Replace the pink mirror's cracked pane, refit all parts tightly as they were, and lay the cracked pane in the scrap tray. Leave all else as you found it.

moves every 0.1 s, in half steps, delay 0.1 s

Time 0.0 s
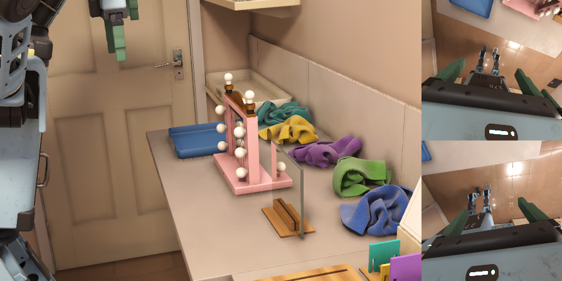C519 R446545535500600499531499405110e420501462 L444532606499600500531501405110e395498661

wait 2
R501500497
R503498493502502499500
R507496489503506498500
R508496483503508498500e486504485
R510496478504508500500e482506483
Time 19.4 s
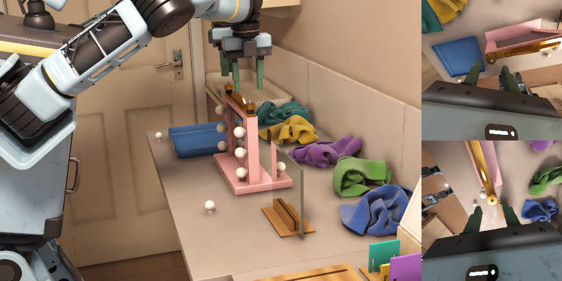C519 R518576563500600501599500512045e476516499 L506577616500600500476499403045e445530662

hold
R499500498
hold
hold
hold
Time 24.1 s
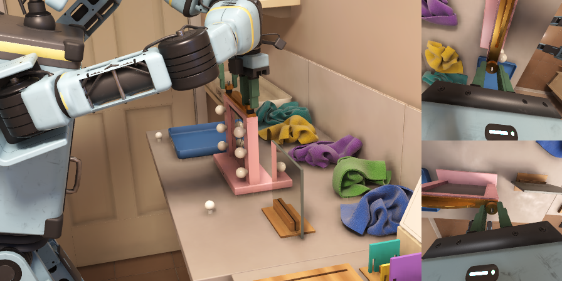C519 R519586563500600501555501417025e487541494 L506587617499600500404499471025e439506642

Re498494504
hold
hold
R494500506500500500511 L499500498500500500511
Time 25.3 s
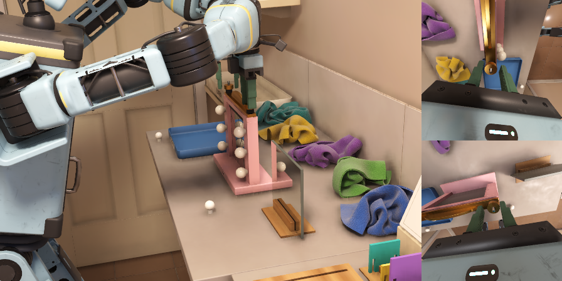C519 R518586564500600501511501401036e486539494 L506586616499600500401500517035e441514652

R501500497503618501500 L499500498500610500500
R501498497502618499500e494482499 L501498497500610500500
R499500498500618500500 L500502500502612499500
R500500500500616500500 L500502500502612499500
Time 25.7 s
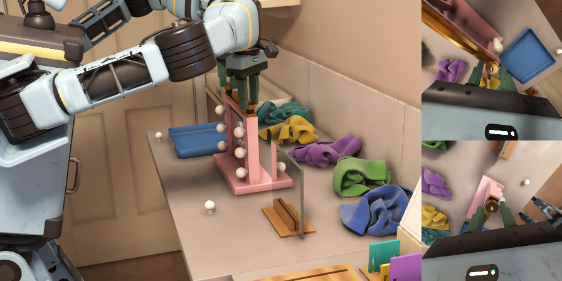C519 R518586563500600501422500437036e486536494 L507586616500600500456500590035e443523659

R500502500502616499500 L498502501500612500500
R500500500502616499500e494480501 L500500500500610500500
R500498500502618499500 L500500500500610500500
R500500500500616500500 L500500500500612500500
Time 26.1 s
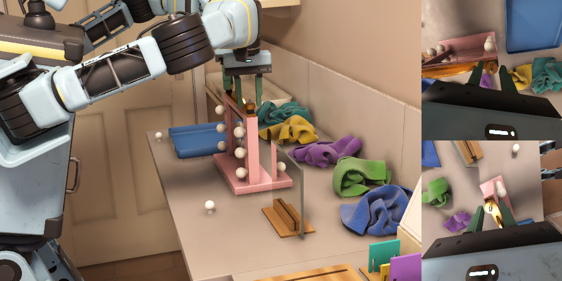C519 R518586563500600501400500510036e485534494 L506586616500600500528500596035e444527661

R500502500500616500500 L500502500500612500500e503514505
R500500500502618499500 L500500500500612500500
R500498500502616499500 L500500500502610499500
R501500497500616500500 L500502500502610499500
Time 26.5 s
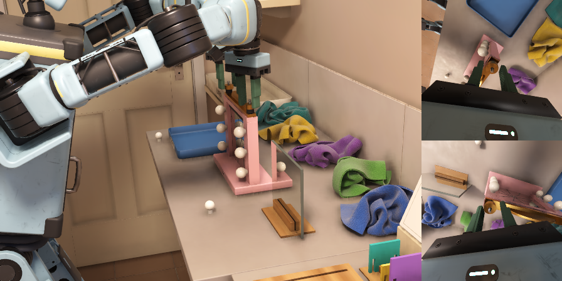C519 R518586563500600501454499589036e483530495 L506587616500600500595500533035e445532663

R502500499502616499500e490476504 L500500500500612500500
R500500500502616499500 L500500500500610500500
R500500500500614500500 L500500500500608500500e503508501
R500500500500612500500 L499500498500608500500e502496496
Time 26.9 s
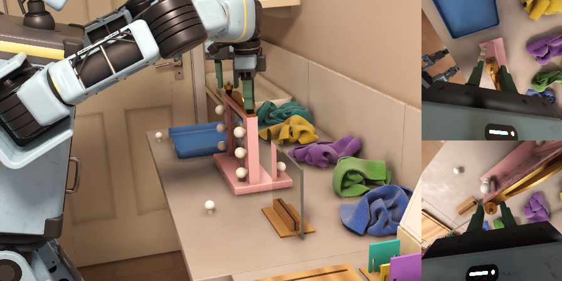C519 R518586563500600501529499596036e482526496 L506587616500600500592500461035e446535664

R500500500502614499500 L499500498500610500500
R499500498502616499500 L500502500502610499500
R502498499500616500500 L500500500502610499500
R500500500500594500464 L500500500500590500465
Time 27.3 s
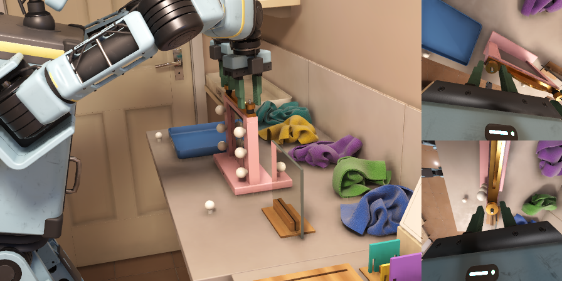C519 R518586563500600501592500539036e480522497 L506587616500600500533500406035e446536664

R500500500500548500500 L500500500500546500500
R500500500 L501500502500512500500
hold
R500500500500478500500 L500500500500478500500e499492498
